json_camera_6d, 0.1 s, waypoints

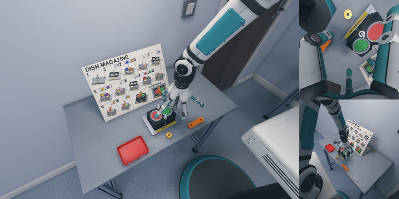R 128 32 695, 0 62 78, -27 -75 60, 118, tips 0 -70 146, 112 -36 130, 39 53 147, -39 53 147, -113 -37 129. Base. Camera 687, 0 -62 -78
{"arm": {"position": [0.128, 0.032, 0.695], "rotation": [-0.963, 0.212, -0.167, -0.270, -0.753, 0.600], "gripper": 0.118, "thumb": [0.000, -0.070, 0.146], "index": [0.112, -0.036, 0.130], "middle": [0.039, 0.053, 0.147], "ring": [-0.039, 0.053, 0.147], "little": [-0.113, -0.037, 0.129]}, "base": [0.000, 0.000, 0.000]}

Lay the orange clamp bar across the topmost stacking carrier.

{"arm": {"position": [0.201, 0.058, 0.705], "rotation": [-0.914, 0.318, -0.251, -0.405, -0.714, 0.572], "gripper": 0.075, "thumb": [0.000, -0.052, 0.146], "index": [0.113, -0.037, 0.129], "middle": [0.024, 0.033, 0.147], "ring": [-0.023, 0.032, 0.147], "little": [-0.112, -0.037, 0.130]}, "base": [0.000, 0.000, 0.000]}
